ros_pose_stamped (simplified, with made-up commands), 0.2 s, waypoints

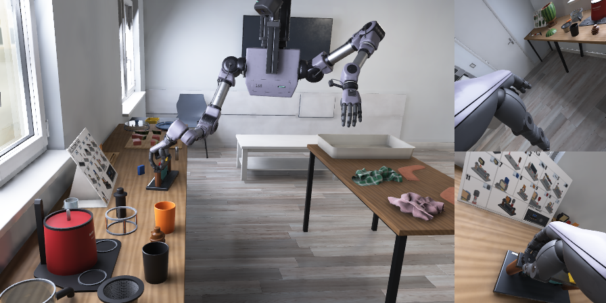R 485 -505 118, 0 1 -100, -15 -99 -1, 17, tips 12 31 124, 22 62 125, 5 63 125, -12 43 55, -28 40 51. L 517 347 406, 0 0 -100, -100 0 0, 96, tips 15 12 123, 26 -105 124, 5 -106 125, -16 -106 122, -40 -102 103. Base. Camera 2255 115 743, -95 -15 -28, -16 99 3
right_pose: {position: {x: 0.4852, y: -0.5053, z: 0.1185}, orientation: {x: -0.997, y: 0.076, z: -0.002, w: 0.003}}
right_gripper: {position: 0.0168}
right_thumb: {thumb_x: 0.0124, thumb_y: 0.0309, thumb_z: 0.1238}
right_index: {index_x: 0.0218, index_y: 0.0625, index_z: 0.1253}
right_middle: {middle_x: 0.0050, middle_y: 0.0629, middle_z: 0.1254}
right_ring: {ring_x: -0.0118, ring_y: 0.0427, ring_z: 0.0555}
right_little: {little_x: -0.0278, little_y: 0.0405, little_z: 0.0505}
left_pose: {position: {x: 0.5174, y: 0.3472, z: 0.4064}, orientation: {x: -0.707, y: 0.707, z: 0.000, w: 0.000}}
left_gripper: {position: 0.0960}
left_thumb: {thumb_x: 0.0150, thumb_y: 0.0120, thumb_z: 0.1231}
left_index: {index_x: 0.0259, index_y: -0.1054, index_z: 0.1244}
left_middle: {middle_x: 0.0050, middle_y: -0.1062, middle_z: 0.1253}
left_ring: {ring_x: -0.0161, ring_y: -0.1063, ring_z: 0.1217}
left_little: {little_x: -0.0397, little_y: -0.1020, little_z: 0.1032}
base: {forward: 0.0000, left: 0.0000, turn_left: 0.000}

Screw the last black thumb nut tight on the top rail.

right_pose: {position: {x: 0.4839, y: -0.5050, z: 0.1195}, orientation: {x: -0.991, y: 0.133, z: -0.002, w: 0.003}}
right_gripper: {position: 0.0019}
right_thumb: {thumb_x: 0.0216, thumb_y: 0.0689, thumb_z: 0.1048}
right_index: {index_x: 0.0199, index_y: 0.0414, index_z: 0.1164}
right_middle: {middle_x: 0.0050, middle_y: 0.0420, middle_z: 0.1144}
right_ring: {ring_x: -0.0116, ring_y: 0.0432, ring_z: 0.0558}
right_little: {little_x: -0.0276, little_y: 0.0406, little_z: 0.0504}
left_pose: {position: {x: 0.5170, y: 0.3470, z: 0.4062}, orientation: {x: -0.707, y: 0.707, z: 0.000, w: 0.000}}
base: {forward: -0.0002, left: -0.0001, turn_left: 0.000}
